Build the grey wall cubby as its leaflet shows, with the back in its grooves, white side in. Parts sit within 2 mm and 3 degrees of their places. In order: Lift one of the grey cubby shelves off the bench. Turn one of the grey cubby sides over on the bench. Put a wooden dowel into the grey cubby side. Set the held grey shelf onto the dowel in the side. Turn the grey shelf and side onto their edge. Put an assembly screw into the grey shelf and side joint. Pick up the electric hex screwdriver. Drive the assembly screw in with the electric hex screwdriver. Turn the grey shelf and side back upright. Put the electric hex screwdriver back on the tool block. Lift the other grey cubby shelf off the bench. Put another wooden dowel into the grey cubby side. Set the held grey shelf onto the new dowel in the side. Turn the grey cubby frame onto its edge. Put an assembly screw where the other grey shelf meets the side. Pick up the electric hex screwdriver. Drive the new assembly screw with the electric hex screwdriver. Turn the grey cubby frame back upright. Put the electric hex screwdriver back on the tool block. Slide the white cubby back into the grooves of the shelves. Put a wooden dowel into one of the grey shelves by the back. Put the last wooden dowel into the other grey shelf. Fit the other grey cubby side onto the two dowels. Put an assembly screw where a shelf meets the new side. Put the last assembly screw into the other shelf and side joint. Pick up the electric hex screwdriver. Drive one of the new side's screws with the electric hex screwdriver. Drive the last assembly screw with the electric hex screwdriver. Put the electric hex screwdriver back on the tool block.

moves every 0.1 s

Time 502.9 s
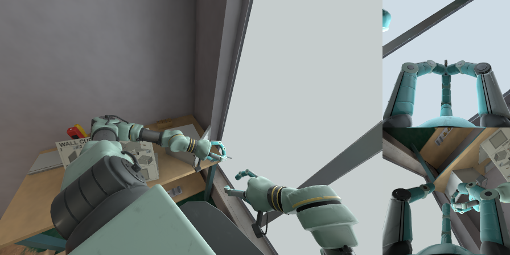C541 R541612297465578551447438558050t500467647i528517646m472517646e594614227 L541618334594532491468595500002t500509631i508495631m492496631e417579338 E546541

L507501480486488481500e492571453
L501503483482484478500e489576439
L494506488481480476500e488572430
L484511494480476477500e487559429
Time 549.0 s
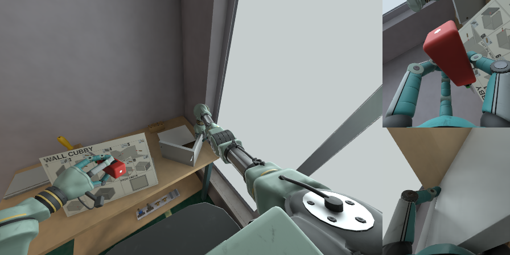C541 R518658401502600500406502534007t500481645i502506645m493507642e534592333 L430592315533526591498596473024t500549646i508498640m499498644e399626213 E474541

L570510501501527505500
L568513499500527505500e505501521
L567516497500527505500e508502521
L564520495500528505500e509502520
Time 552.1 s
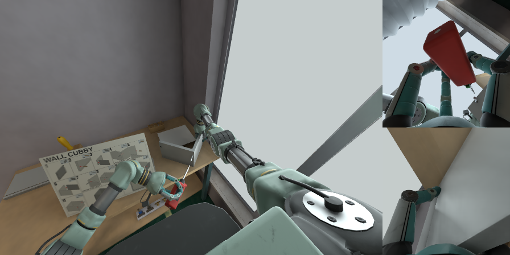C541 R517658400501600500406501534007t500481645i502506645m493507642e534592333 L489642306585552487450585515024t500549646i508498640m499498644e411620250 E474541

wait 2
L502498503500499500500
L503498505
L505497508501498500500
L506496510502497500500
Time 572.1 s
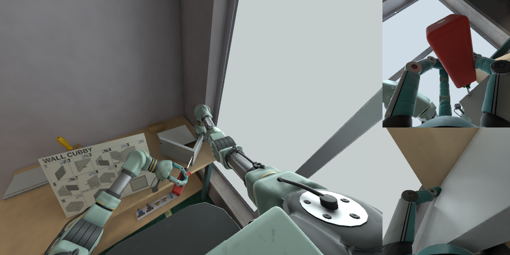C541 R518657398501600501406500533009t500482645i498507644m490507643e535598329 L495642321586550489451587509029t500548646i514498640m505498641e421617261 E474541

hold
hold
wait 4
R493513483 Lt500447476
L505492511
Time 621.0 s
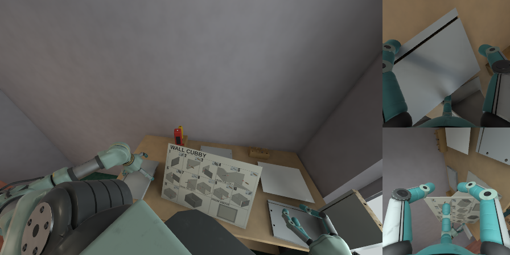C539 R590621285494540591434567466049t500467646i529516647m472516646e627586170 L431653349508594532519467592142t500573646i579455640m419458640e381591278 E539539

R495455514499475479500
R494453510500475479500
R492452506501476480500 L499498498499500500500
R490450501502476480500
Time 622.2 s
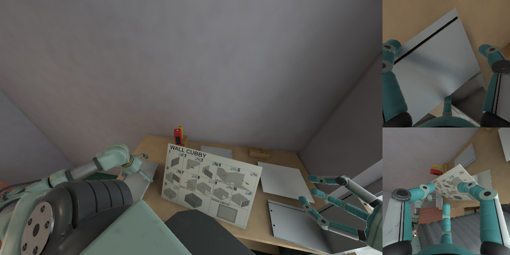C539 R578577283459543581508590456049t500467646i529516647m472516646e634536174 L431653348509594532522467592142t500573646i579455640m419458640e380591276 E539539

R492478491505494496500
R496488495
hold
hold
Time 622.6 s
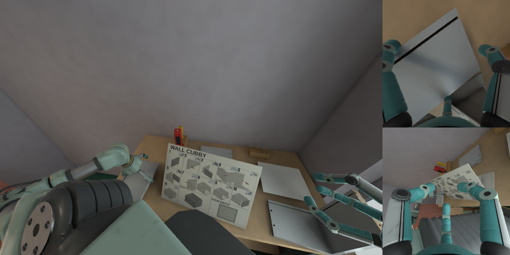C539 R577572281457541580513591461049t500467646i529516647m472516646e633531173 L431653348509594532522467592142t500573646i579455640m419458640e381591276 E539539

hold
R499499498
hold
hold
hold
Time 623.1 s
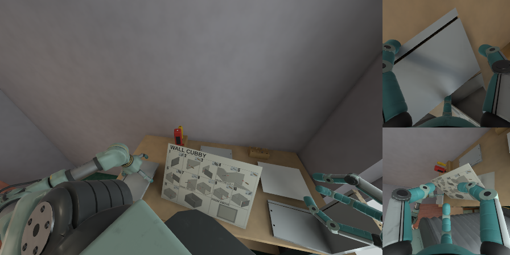C539 R576572281456541580514591461049t500467646i529516647m472516646e633531173 L431653348509594532522467592142t500573646i579455640m419458640e381591276 E539539

hold
hold
Li435512504
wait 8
L502498500 B500500501
L504498501500501500500 B500500504
L508498503 B499500507
L511498506500502500500 B498500511
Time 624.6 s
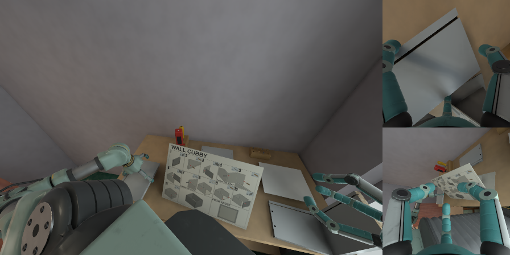C539 R576572281456541580513591461049t500467646i529516647m472516646e633531173 L432654348509594532523467592142t500573646i579454640m419458640e381591277 E539539

L516497508500503500500 B498500514
L519497509499504500500 B498500517
L523497511499505500500 B498500519
L527497513499506500500e509499532 B497500521
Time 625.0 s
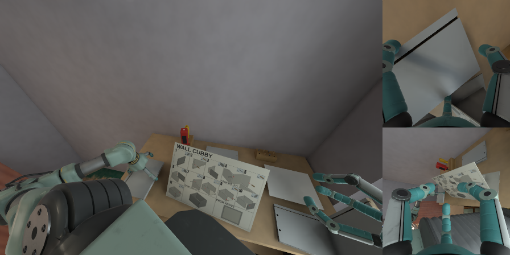C539 R576572281456541580514591461049t500467646i529516647m472516646e633531173 L437654352510595531526467591142t500573646i579454640m419458640e382591284 E539539

L529498514500506500500e510499533 B497499523
L530498514500506500500e512499534 B497499524
L531497513500506500500e513497536 B497499525
L532497513500506500500e514497536 B497500525
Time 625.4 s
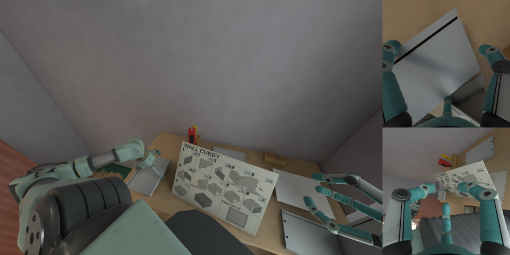C539 R576572281456541580514591461049t500467646i529516647m472516646e632531171 L447654356512594530532467589142t500573646i579454640m419458640e386591294 E539539

L532497512499507500500e515497535 B497500524
L530497512500507500500e516498533 B497500523
L529497510499506500500 B497500521
L526497509500505500500 B498500520
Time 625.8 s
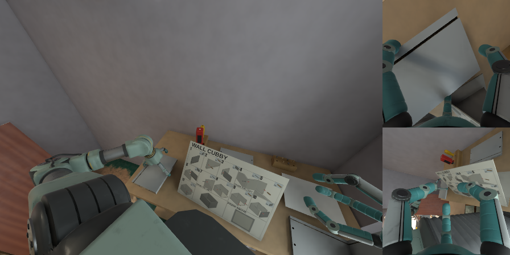C539 R576572281456541580514591461049t500467646i529516647m472516646e633531172 L456654360514595530538467587142t500573646i579454640m419458640e390590302 E539539

L523497507500504500500 B498500517
L519497506500504500500 B498499514
L516497504 B498500510
L511497502 B499500507
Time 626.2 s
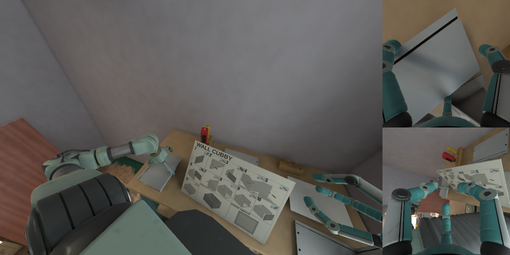C539 R576572281456541580514591461049t500467646i529516647m472516646e633531172 L462654362515595529541467585142t500573646i579454640m419458640e394591308 E539539

L507497500
L503498500499501500500
L503497500 B500500501
L503497500500501500500 B500500502
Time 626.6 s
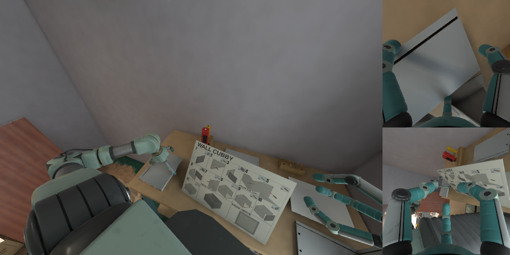C539 R576572281456541580513591461049t500467646i529516647m472516646e632531172 L464654363515595529542468585142t500573646i579454640m419458640e395592310 E539539

L504497500500501500500 B500500504
L505497500 B499500505
L507498500500502500500 B499500506
L509497501 B499500507
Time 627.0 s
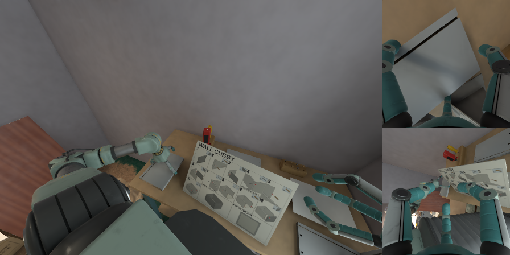C539 R576572281456541580514591461049t500467646i529516647m472516646e632531172 L466654363516594529543467584142t500573646i579454640m419458640e396592310 E539539

L510497501500502500500 B499500508
L512497502499502500500 B499500509
L513498502499503500500 B499500510
L514498503 B499499511
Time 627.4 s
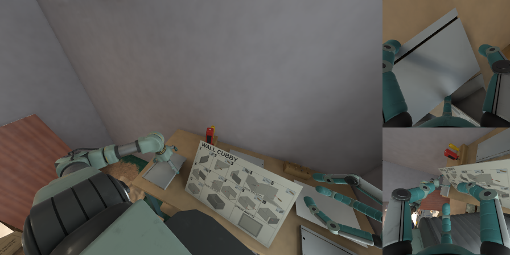C539 R576572281456541580513591461049t500467646i529516647m472516646e632531172 L470654364517595528545468583142t500573646i579454640m419458640e399594313 E539539

L516498504500503500500 B498499512
L517497503500503500500 B498500513
L519497503500504500500 B498500514
L519497503500504500500 B498500515
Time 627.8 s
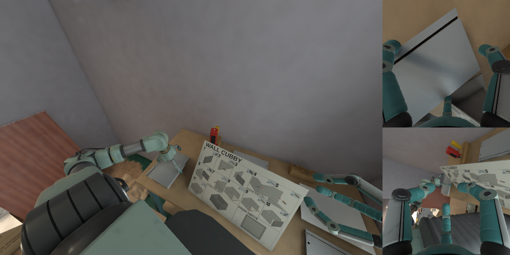C539 R576572281456541580514591461049t500467646i529516647m472516646e632531172 L475654366518594528548467582142t500573646i579454640m419458640e403596315 E539539

L520498504500504500500 B498500515
L522497504500504500500 B498500516
L523497504500504500500 B498500516
L524497504500505500500 B498499517
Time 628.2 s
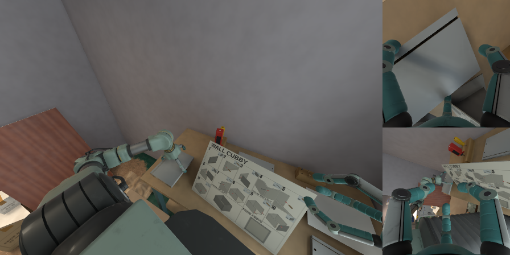C539 R576572281456541580513591461049t500467646i529516647m472516646e632531171 L481654367519594527551467579142t500573646i579454640m419458640e408600318 E539539

L525497503500505500500 B498500518
L526497503500505501500 B498500519
L527497503499505500500 B498500519
L526497504500505500500 B498499519
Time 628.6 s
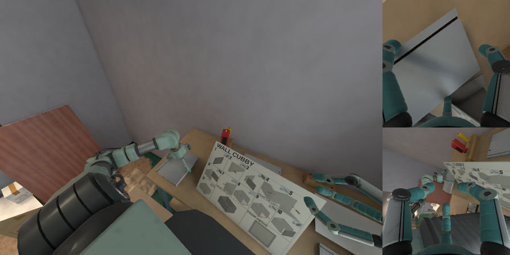C539 R576572281456541580514591461049t500467646i529516647m472516646e632531171 L489654368520595526555467577142t500573646i579454640m419458640e415603321 E539539

L527498503500505500500 B497499519
L528497502500505500500 B497500520
L529497501500505500500 B497500520
L528497501500505500500 B498500520
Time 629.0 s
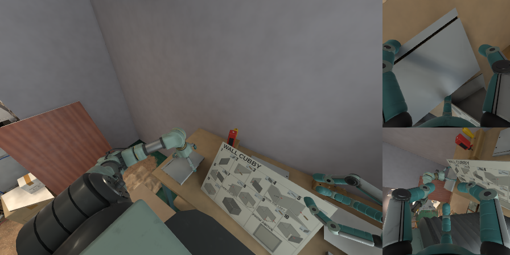C539 R576572281456541580513591461049t500467646i529516647m472516646e632531172 L496653369521594525559467574142t500573646i579454640m419458640e421606323 E539539

L528498502500505500500 B498500519
L528498501500505500500 B498500520
L528498501500505501500 B497500520
L528497500500505500500e530509507 B497499520
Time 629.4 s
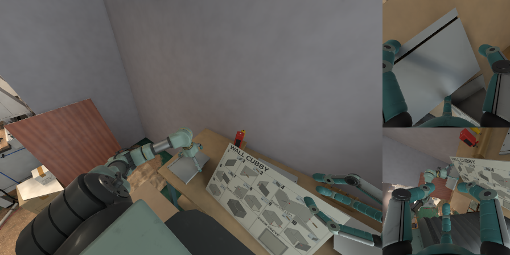C539 R576572281456541580513591461049t500467646i529516647m472516646e632531171 L506654370523594524563467570142t500573646i579454640m419458640e430608326 E539539

L527497499500505500500e530508506 B497499519
L527497499500505500500e530508505 B498500519
L527497499500505500500 B498500518
L526497499499505500500 B498500518
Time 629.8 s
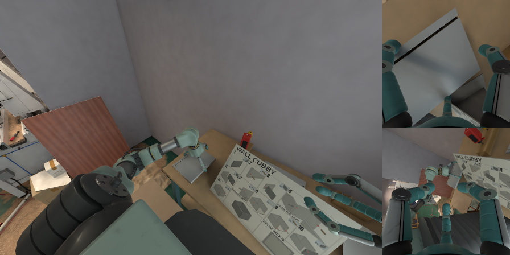C539 R576572281456541580513591461049t500467646i529516647m472516646e632531171 L515654370524594523567467567142t500573646i579454640m419458640e438611327 E539539

L525498499499505500500 B498499518
L524497497499504501500 B498500517
L524497497500504500500i434511504 B498500516
L523497497500504500500 B498500516
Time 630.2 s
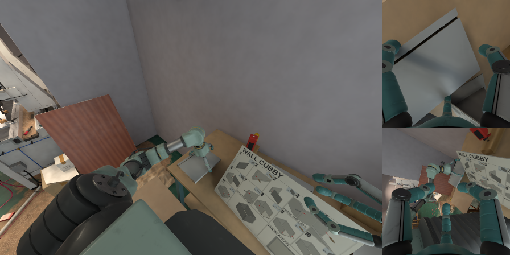C539 R576572280456541580513591461049t500467646i529516647m472516646e632531171 L522654370525595521570467564142t500573646i579454640m419458640e444612328 E539539

L521497498500504500500 B498500516
L520498498500504500500 B498500514
L519497498500504500500 B498500513
L518498497 B498499512
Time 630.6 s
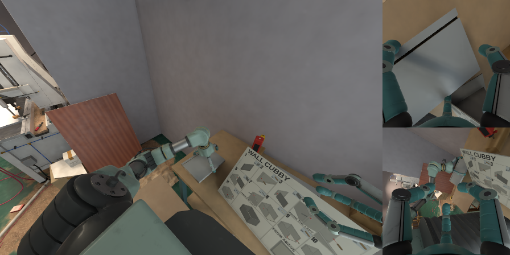C539 R576572280456541580513591461049t500467646i529516647m472516646e632531171 L528654369526594520572467561142t500573646i579454640m419458640e450612329 E539539

L517497497500503501500 B498500512
L516497497500503501500 B499500511
L514497497 B499500510
L512498498500502500500 B499499509
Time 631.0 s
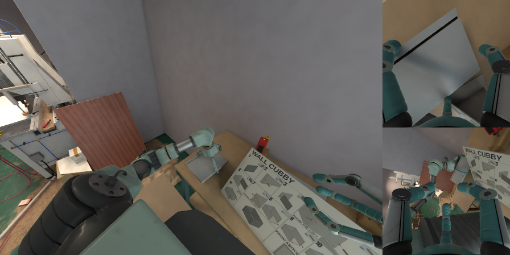C539 R576572280456541580513591461049t500467646i529516647m472516646e632531171 L533654369526595519574468559142t500573646i579454640m419458640e455612330 E539539

L511498498500502500500 B499500508
L509497497500502500500 B499500506
L507497498 B499500505
L505497498 B499500504
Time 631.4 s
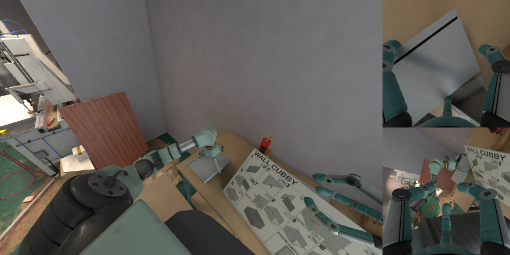C539 R576572280456541580513591461049t500467646i529516647m472516646e632531171 L536654368526595519575467557142t500573646i579454640m419458640e457612330 E539539

L504497498500501500500 B500500503
B500500502
L502498499
L504498499e509502499 B500500503
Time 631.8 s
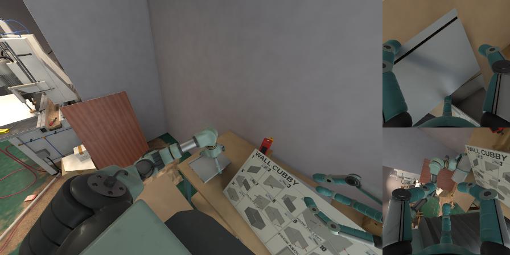C539 R576572280456541580513591461049t500467646i529516647m472516646e632531172 L537654368527594519576467557142t500573646i579454640m419458640e458612329 E539539

L507498498499501500500i435512504 B499500505
L511497497499502500500 B499500510
L516497496500504500500 B498500514
L521497495500505500500 B498500518
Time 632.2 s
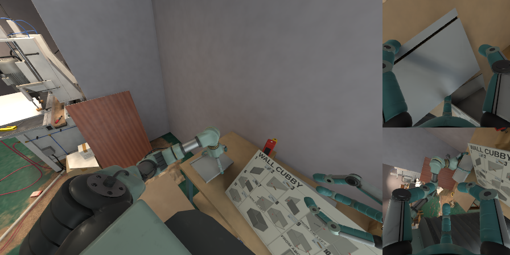C539 R576572280456541580513591461049t500467646i529516647m472516646e632531171 L541653368527594518577467555142t500573646i579454640m419458640e462613330 E539539

L526498494500505500500 B497500520
L528498493500505501500 B497499522
L531497492500506501500 B497499523
L531497491500506501500 B497500523
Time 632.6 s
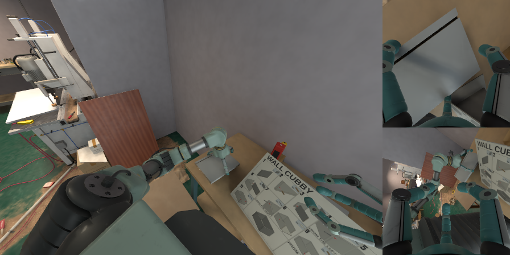C539 R576572280456541580513591461049t500467646i529516647m472516646e632531171 L550653366528595517580468550142t500573646i579454640m419458640e469612330 E539539

L531497491500506500500 B497500522
L529497491500505500500 B497500521
L526497492500505500500 B498499520
L523497492500504500500 B498500517
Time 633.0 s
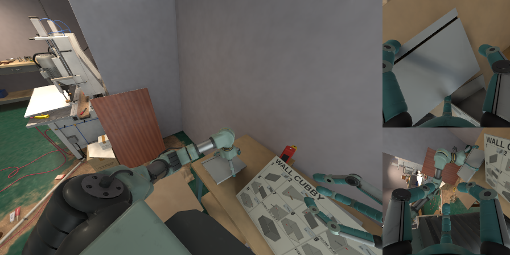C539 R576572280456541580513591461049t500467646i529516647m472516646e632531172 L558653363529595515582467546142t500573646i579454640m419458640e477611329 E539539

L518498493500504500500 B499500513
L513497495e516499496 B499500508
L507497497
hold
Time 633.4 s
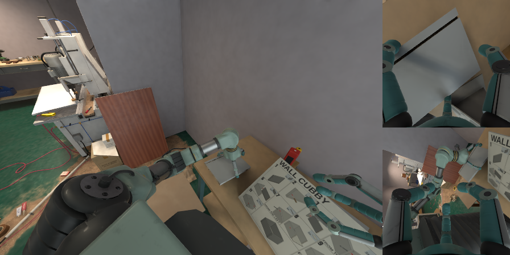C539 R576572280456541580513591461049t500467646i529516647m472516646e632531172 L563653362530594514584467543142t500573646i579454640m419458640e481611328 E539539

hold
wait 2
L498498499500500500500
hold
L499498499
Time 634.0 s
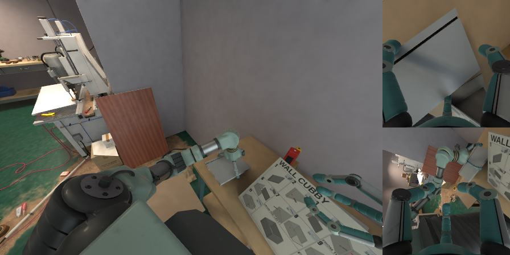C539 R576572280456541580513591461049t500467646i529516647m472516646e632531172 L563654362530594514584467543142t500573646i579454640m419458640e481611327 E539539

hold
L499498500
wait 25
Li434511504
hold
hold
R499503506 L496495499498501498500
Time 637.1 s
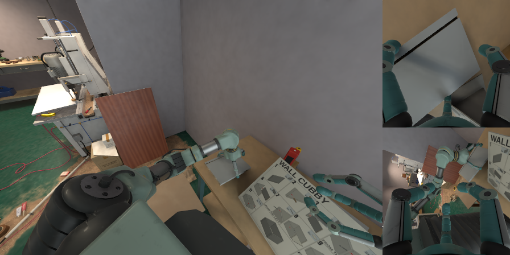C539 R576572280456541580513591461049t500467646i529516647m472516646e632531172 L563654362530594515584467543142t500573646i579454640m419458640e481611327 E539539

R501508513 L493491499495503495500
R503517527499501499500 L489485495489504491500
R503526538498502499500 L487481491483505488500
R499536546498503498500 L491477486477504487500
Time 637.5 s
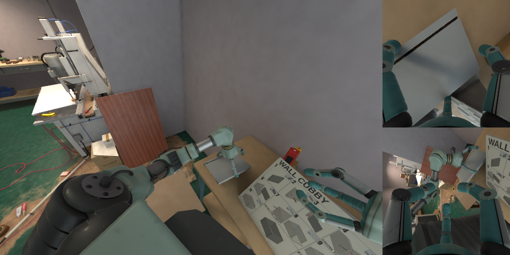C539 R577577288457542580514590460049t500467646i529516647m472516646e634534179 L561650360538592503582464544142t500573646i579454640m419458640e477611329 E539539

R493544548498504498500 L498477484474503488500
R486549546499504498500 L505479485477501490500
R480553543500504499500 L509482487482500493500
R474556539 L507487491489500496500
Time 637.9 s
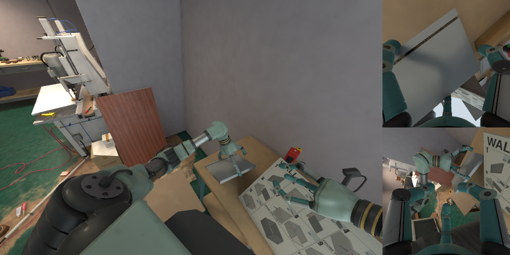C539 R575590300460545580514589457049t500467646i529516647m472516646e636550196 L562645355547587483580466550142t500573646i579454640m419458640e475610330 E539539

R469558535502503500500
R465560531503502501500 L501495497
R461562527504501501500
R460563523505499502500
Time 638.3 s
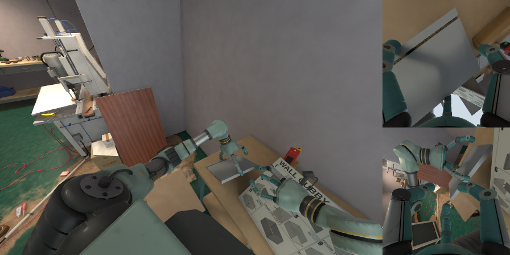C539 R564611312462542582513590459049t500467646i529516647m472516646e632572210 L564644354549585479579467552142t500573646i579454640m419458640e476609331 E539539

R460564520505498502500
R465564519
R470562519502498500500e466557518
R479551518499500499500e472540517
